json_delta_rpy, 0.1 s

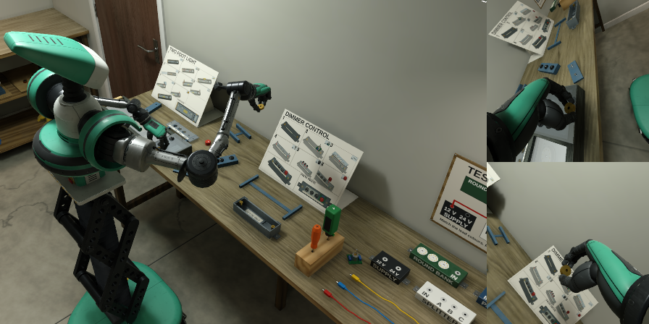R 594 -281 1288, 35 -3 -94, 88 34 32, 18, tips 15 29 124, 23 62 125, 7 63 125, -10 43 56, -22 42 51. L 375 147 950, 0 1 -100, -48 88 1, 17, tips 16 -30 124, 24 -61 126, 7 -63 125, -10 -40 58, -21 -40 53. Base. Camera -494 -1367 2232, 53 57 -62, 74 -67 2

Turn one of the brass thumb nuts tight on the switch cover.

{"right": {"grip": 0.03}, "left": {"position": {"x": -0.3, "y": -0.2, "z": 0.5}, "rotation": {"roll": -0.1, "pitch": 0.2, "yaw": -10.1}, "grip": 0.02, "little": {"little_x": -0.2, "little_y": -0.4, "little_z": -0.9}}}
